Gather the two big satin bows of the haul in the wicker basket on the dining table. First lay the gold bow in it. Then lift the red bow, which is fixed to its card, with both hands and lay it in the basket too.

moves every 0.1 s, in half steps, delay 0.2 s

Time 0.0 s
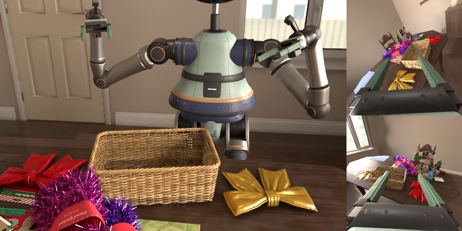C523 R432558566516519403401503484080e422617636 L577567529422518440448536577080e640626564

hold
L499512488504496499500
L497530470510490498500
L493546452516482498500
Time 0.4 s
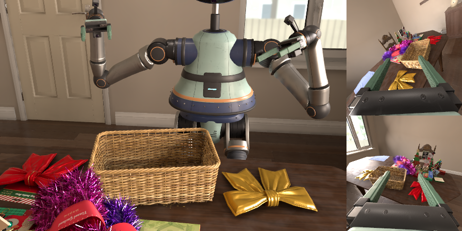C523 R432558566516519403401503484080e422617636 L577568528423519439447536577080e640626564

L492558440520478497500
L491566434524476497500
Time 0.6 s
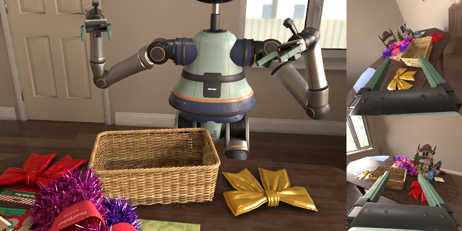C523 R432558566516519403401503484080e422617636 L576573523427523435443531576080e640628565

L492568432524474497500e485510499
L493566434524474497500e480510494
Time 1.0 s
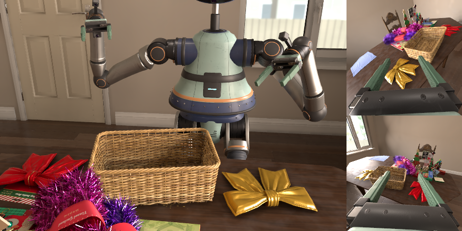C523 R432558566516519403401503484080e422617636 L575588508441537429430520568080e637630565

L492564430524474497500
L492562430524474497500
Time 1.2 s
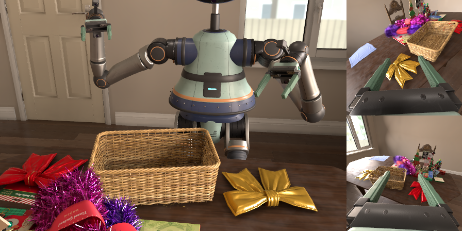C523 R432558566516519403401503484080e422617636 L574597498450547427422513561080e635630564

L492560430522474497500
L490558429522474497500e454494472
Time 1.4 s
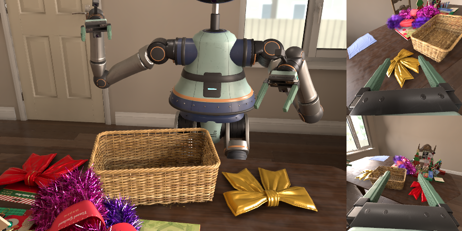C523 R432558566516519403401503484080e422617636 L573602492456552427418510556080e632630561

L489556427524474497500e449490467
L490556429524476497500e465474465
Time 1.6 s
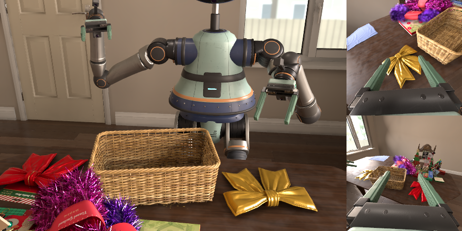C523 R432558566516519403401503484080e422617636 L572610482466561428412506547080e627629558

L490558430524476497500e477464464
L492558440522474497500e486460468
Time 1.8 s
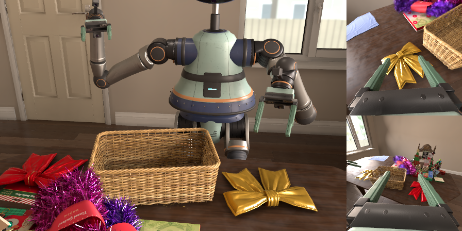C523 R432558566516519403401503484080e422617636 L571615476471566431409504541080e623627554

L493564452522476497500e490462474
L498562466518480498500e487476480
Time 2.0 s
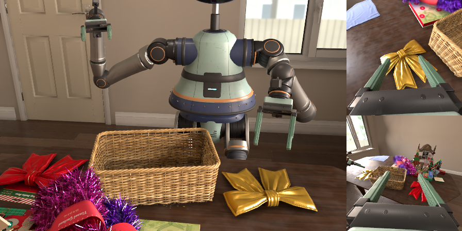C523 R432558566516519403401503484080e422617636 L570622470479572434405502532080e621622551

L499554480514484499500e487488489
L500534490508488500500e492492494
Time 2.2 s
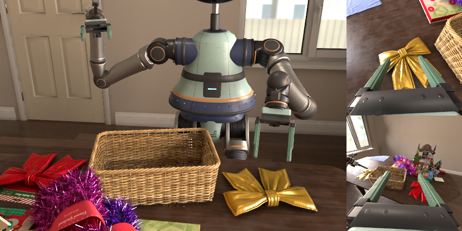C523 R432559566516519403401503484080e422618636 L570631465486578439403500523080e620619548

L500514498
L500502502500500500500
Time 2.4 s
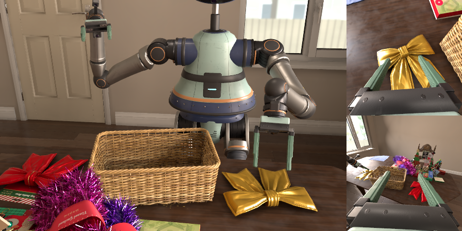C523 R432558566516519403401503484080e422617636 L570633464488580441402500520080e619618548

L500500500
hold
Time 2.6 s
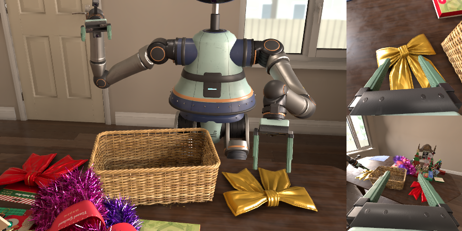C523 R432558566516519403401503484080e422617636 L570634464488580441402500520080e619619548

hold
L498512490
L495534477
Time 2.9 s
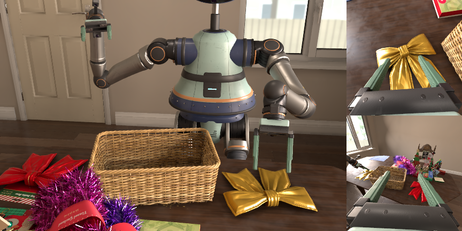C523 R432558566516519403401503484080e422617636 L570634464488580441402500520080e619619548

L493550469e491500498
L493552471e497494495
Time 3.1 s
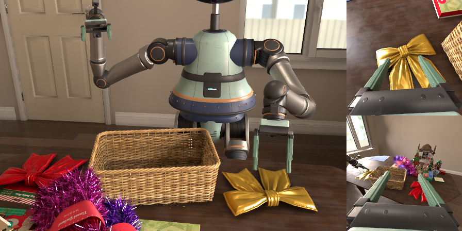C523 R432558566516519403401503484080e422617636 L570636463488580441402500520080e618619548

L497546476
L498544482500500500460
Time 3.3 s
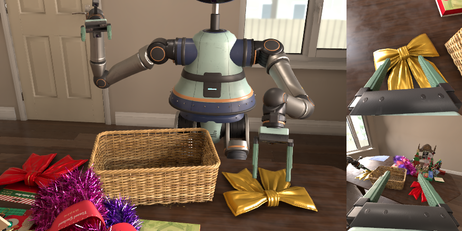C523 R432558566516519403401503484080e422617636 L569643458488580441402500520080e617618547

L497542488500502500460
L498540490500502500490
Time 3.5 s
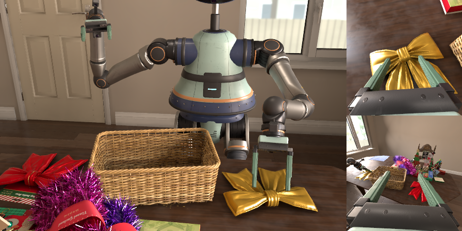C523 R432558566516519403401503484080e422617636 L568648456488580441402500520076e616619547

L499532494500500500490
L500526498502500500490
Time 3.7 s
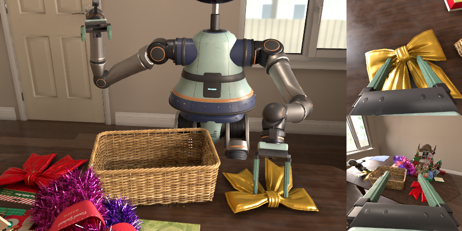C523 R432558566516518403401503484080e422617636 L568650455488579440402500521066e615619547

L500524500504500501490
L500524500504500501490
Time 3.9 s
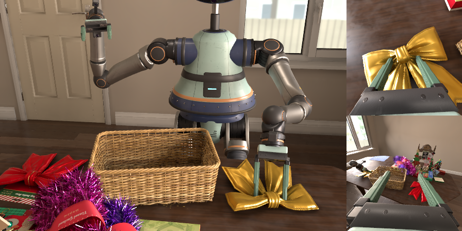C523 R432558567516518403401503484080e422617636 L568651455488579440402501520058e615620548

L500524500504500501490
L499524502504500501490
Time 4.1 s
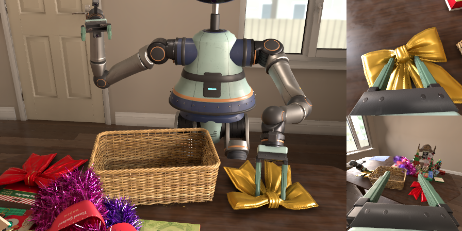C523 R432558567516518403401503484080e422618636 L568651455488579440402501520050e615620548

L499524502504500501490
L498524500504502501490
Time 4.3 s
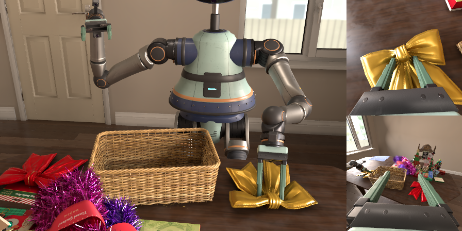C523 R432558567516518403401503484080e422618636 L568651455488579439402501520045e615620548

L498524500504502501490
L499524502506500501490
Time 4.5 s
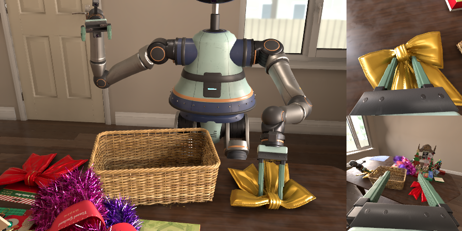C523 R432558567516518403401503484080e422618636 L568651455488579439402501520037e615620548

L500524502506500501490
L499524502504500501490
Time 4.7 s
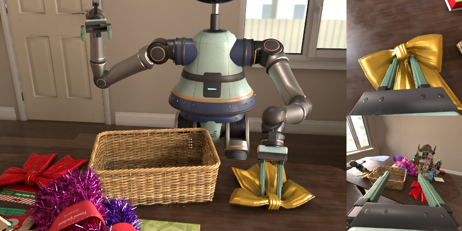C523 R432558567516518403401503484080e422618636 L568651455488579439402501520029e615620548

L500510500504500501490
L498490500504500501490
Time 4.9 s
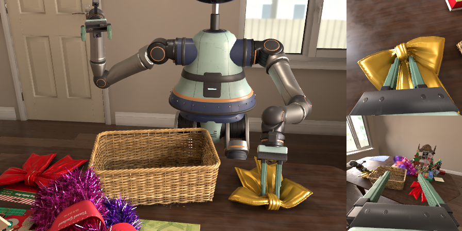C523 R432558567516518403401503484080e422618636 L568651455488579440402501520022e615620548

L498460500504502501491
L498424500502502501493
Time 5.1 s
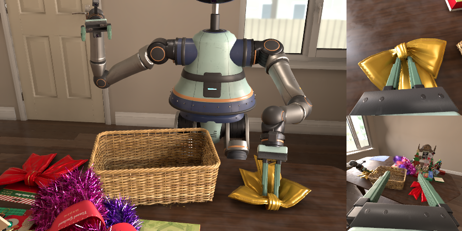C523 R432558566516518403401503484080e422618636 L568650455488579440402501520015e615619547

L500406500500500500494
L498404500500500500495
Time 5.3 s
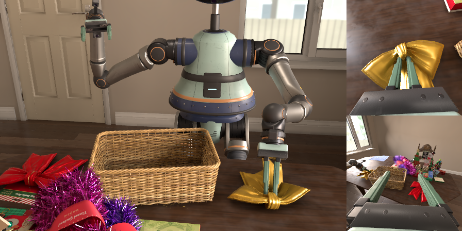C523 R432558566516519403401503484080e422617636 L568642455488580441402500520009e615616545

L498404500500500500495
L496402501
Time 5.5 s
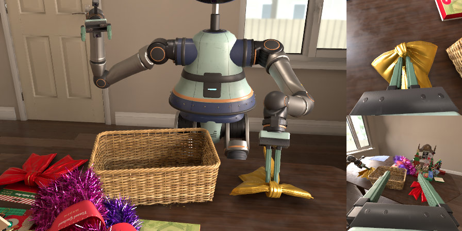C523 R432558566516519403401503484080e422617636 L568631455488580441402500520007e615611543

L494402501
L496404501
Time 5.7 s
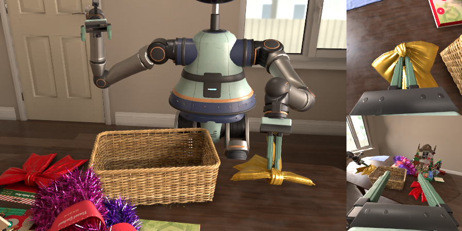C523 R432558566516519403401503484080e422617636 L568623455488580441402500520006e614605541

L496418501e474452486
L496434501e477460489
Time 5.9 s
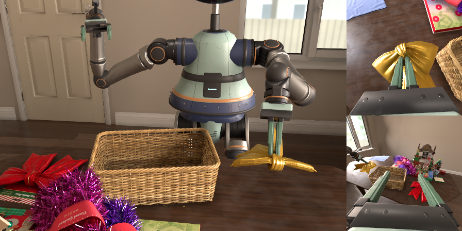C523 R432558566516519403401503484080e422617636 L567612455488580441402500520006e612599539

L498460500
L500484500
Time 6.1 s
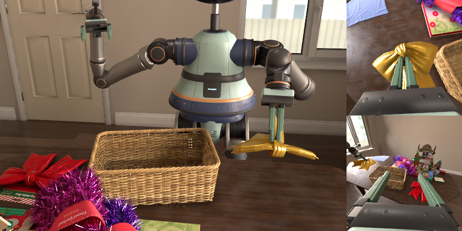C523 R432558566516519403401503484080e422617636 L566602455488580441402500520006e609594538

hold
hold
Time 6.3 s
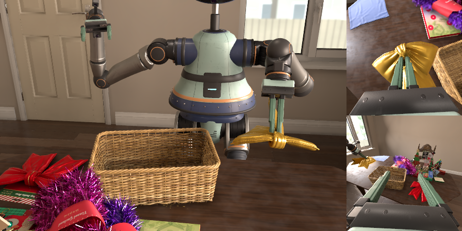C523 R432558566516519403401503484080e422617636 L566600455488580441402500520006e609593538

hold
hold
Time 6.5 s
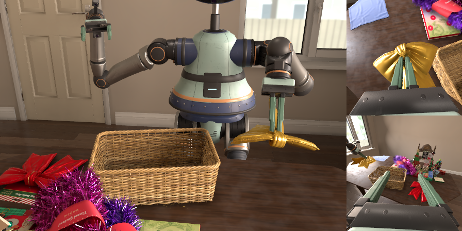C523 R432558566516519403401503484080e422617636 L566600455488580441402500520006e609593538

hold
R494522481498506509500 L472500504500500502500
R485546460496512517500 L445500509501500504500
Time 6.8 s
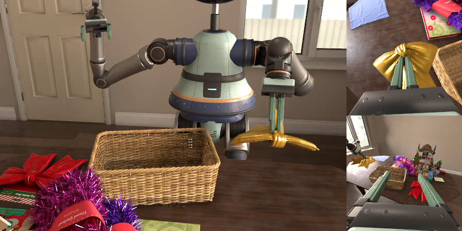C523 R432558566516519403401503484080e422617636 L566600455488580441402500520006e609593538

R475564444495518522500 L421498512499500504500
R473572436493522522500 L407498515499500506500e454484498
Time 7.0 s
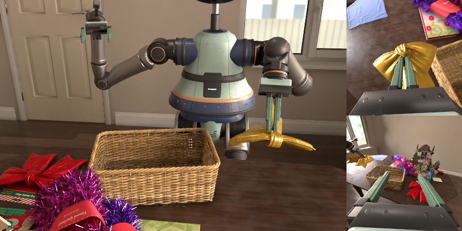C523 R430565560509518402401495490080e424622636 L558600456486580441402498520006e606592537

R472578433492524520500 L401498517500500508500e449482500
R472578433496524517500 L403498516500500508500e446488504
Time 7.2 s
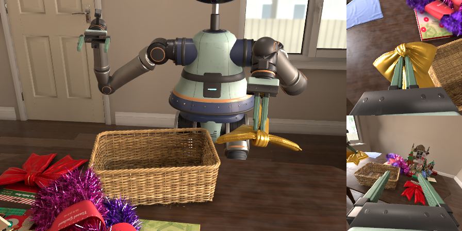C523 R428571555501516401401488497080e429629637 L550600458485579441402496520006e600591537

R474578432500524510500 L401498515498500509500
R472576433505526503500 L403498516497500507500
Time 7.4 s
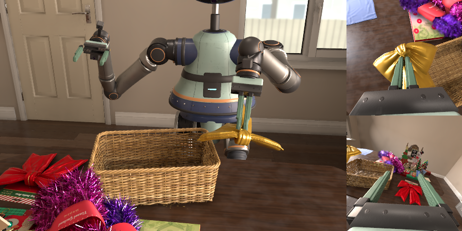C523 R425580547491514401402482506080e434635639 L539600459482579441402493520006e594589537

R472576431509526496500 L403496516499500506500
R472576431514526491500e501506461 L403500516500500508500e440466516
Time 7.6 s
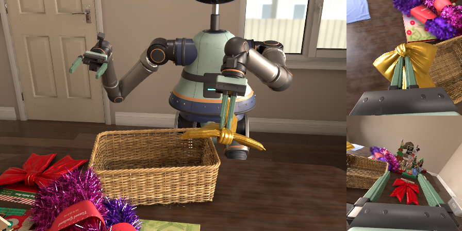C523 R422588539482516403403480515080e437637638 L528600461480578441402491520006e587587538

R472570431519524485500 L401504517500500508500
R474562434520522481500 L407512515499500506500e438466527
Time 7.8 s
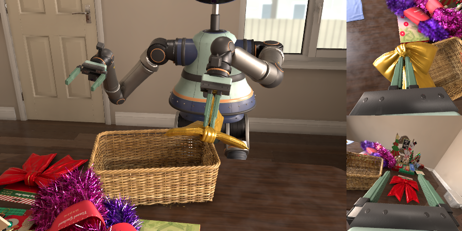C523 R419597532473521406404482523080e437638634 L517600463478578441403488520006e580584540

R476556440524522478500e476476432 L419534515499502506500e452484522
R477548446526520478500 L441556510499500506500
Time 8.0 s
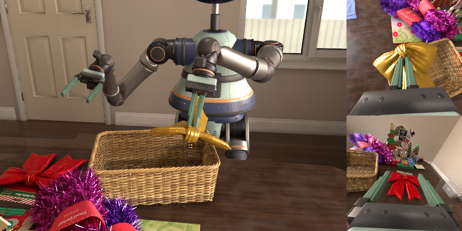C523 R416604524467531411405487530080e435636628 L507601464477577441403486520006e572580543

R478542448526518478500 L464580504499500504500
R480536451526516478500 L484586502e505542495
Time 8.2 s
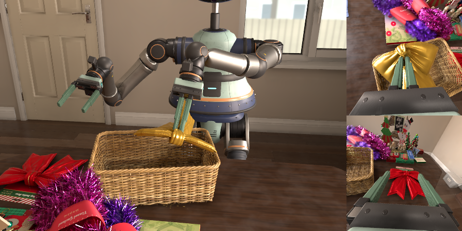C523 R414609518464542417407492536080e432633619 L500607465475576441403484520006e568581545

R483536455526514478500 L496592501
R484534457526514478500 L500592502
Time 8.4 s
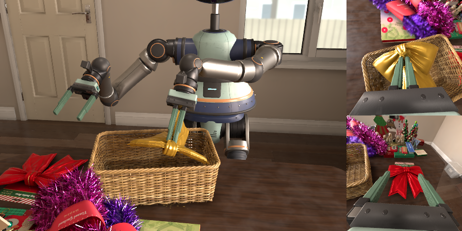C523 R412614511463555425409497542080e431629611 L498619465474575440403484520006e568585545

R486534458526514478500e495454435 L500590502
R489536461526512478500e489444445 L500584500
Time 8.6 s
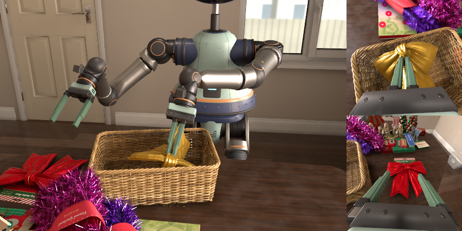C523 R410617507465563431411499545080e431626603 L498627466474576440404484520006e570591545

R486544466526514480500e491448453 L499572502
R485552473525514484500e498458457 L499558502
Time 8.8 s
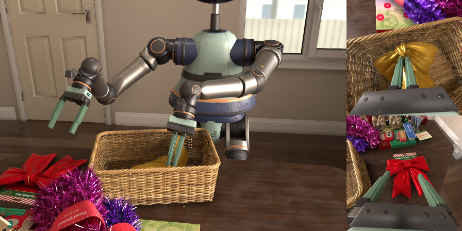C523 R409621502467573440413502549080e430620596 L498636466474576440404483520006e570595545

R488556482519514492500e505478470 L500548500
R489554490514512497500e507492484 L500540500
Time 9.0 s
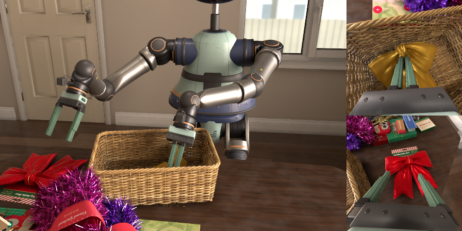C523 R408628499469582451417502556080e430615591 L498644466474576440404483521006e569599546

R495534495e503498495 L502524500
L502512500502500500500
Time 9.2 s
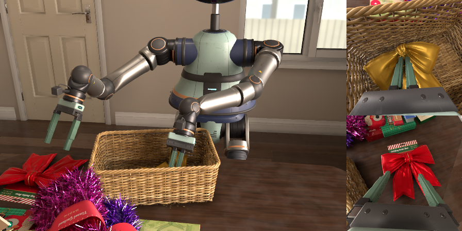C523 R407633498468584455419500558080e431614589 L497647466474575440404483521006e569600547

L504510501
hold
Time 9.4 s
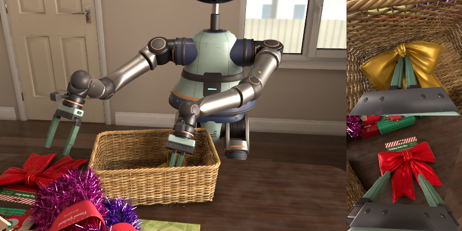C523 R407634498468584456419500559080e431614589 L497647466474575440404483521006e568600547

hold
hold
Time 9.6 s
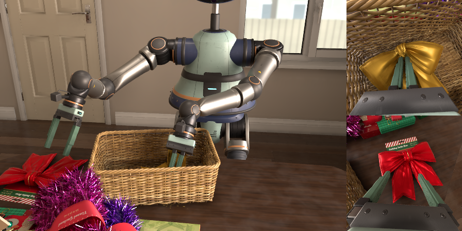C523 R407634498468584456419500559080e431614589 L497647466473575440404483521006e569601547

L500500500500500500500
hold
hold
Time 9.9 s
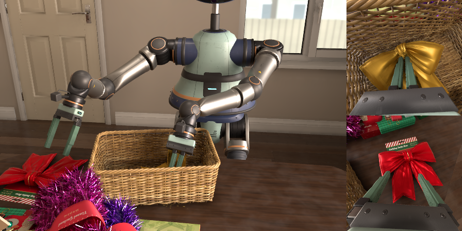C523 R407634498468584456419500559080e431614589 L497647466473575439404483521006e569601547

L502504500
L500500500500500500500
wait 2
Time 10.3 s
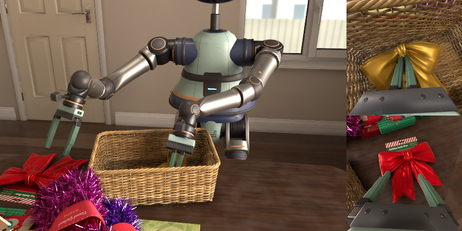C523 R407634498468584456419500559080e431614589 L497647466473575439404483521006e569601547

hold
R500504498 L502502500500500500540
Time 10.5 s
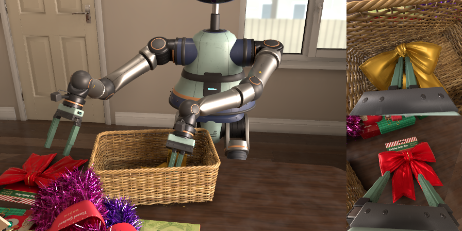C523 R407634498468584456419500559080e431614589 L497647466473575439404483521006e569601547

R496524493 L502502500500500500540
R492548485 L501502498502500500540
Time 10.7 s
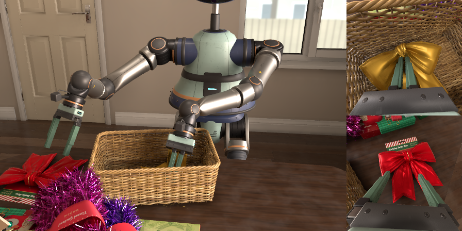C523 R407634498468584456419500559080e431614589 L497647466473574439404483522016e569601547

R490556484 L501502498502500500540
R491550486 L502502500500500500540
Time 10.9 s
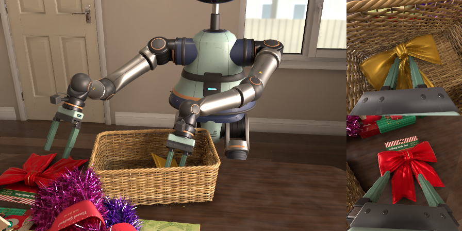C523 R406639496468584456419500559080e432615589 L497647466473575439404483522035e569601547

R493544489 L504502499500498500536
R496542491500498500460
